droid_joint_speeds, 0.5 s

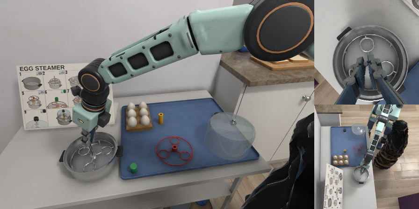R joints 1 72 0 44 -4 42 9, 817 -18 119, 37 -4 -93, -13 -99 0, 9. Torso joints 366. Base. Camera 485 306 544, 21 -79 -57, -97 -25 0

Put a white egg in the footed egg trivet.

[0.00, 0.00, 0.00, 0.00, 0.00, 0.00, 0.00, 0.78, 0.000, 0.000, 0.000, 0.000]
